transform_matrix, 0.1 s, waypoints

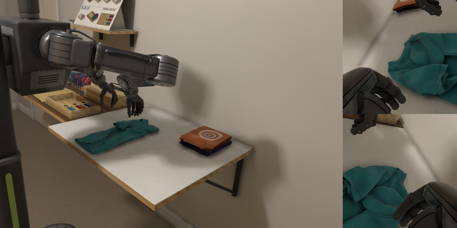R 442 -66 905, -12 -6 -99, 89 44 -14, 25, tips 12 20 105, 17 58 105, 3 58 105, -10 59 102, -24 60 92. L 442 130 899, -12 7 -99, -86 50 14, 34, tips 13 -16 104, 18 -62 105, 3 -63 105, -10 -63 102, -23 -64 92. Base. Camera -336 -1041 1385, 69 64 -35, 70 -71 7
right matrix: -0.440 0.890 -0.122 0.442 0.898 0.436 -0.060 -0.066 0.000 -0.136 -0.991 0.905; gripper: 0.025; thumb: 0.012 0.020 0.105; index: 0.017 0.058 0.105; middle: 0.003 0.058 0.105; ring: -0.010 0.059 0.102; little: -0.024 0.060 0.092
left matrix: -0.500 -0.858 -0.123 0.442 -0.866 0.495 0.067 0.130 0.004 0.139 -0.990 0.899; gripper: 0.034; thumb: 0.013 -0.016 0.104; index: 0.018 -0.062 0.105; middle: 0.003 -0.063 0.105; ring: -0.010 -0.063 0.102; little: -0.023 -0.064 0.092
base: 0.000 0.000 0.000

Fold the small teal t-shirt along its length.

right matrix: -0.435 0.892 -0.124 0.443 0.900 0.431 -0.063 -0.061 -0.002 -0.139 -0.990 0.903; gripper: 0.020; thumb: 0.013 0.025 0.104; middle: 0.003 0.057 0.105; ring: -0.010 0.056 0.102; little: -0.024 0.058 0.092
left matrix: -0.498 -0.858 -0.123 0.441 -0.867 0.494 0.065 0.132 0.005 0.139 -0.990 0.899; middle: 0.003 -0.064 0.105; little: -0.023 -0.064 0.091
base: 0.001 0.000 0.000
